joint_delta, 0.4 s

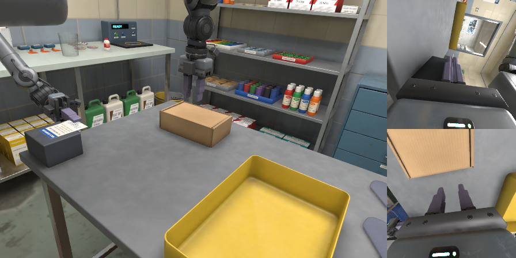R joints 96 34 -114 104 -69 0 -20, 456 -175 180, 0 0 -100, -2 -100 0, 34. L joints 43 60 -113 99 5 48 -63, 231 130 77, -9 -99 -14, 0 -14 99, 0. Torso joints 529. Base. Camera -223 -574 451, 78 44 -45, 53 -85 7

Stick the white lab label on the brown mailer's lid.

R500500500498500501499500 L544487539482469510551499 B500500500
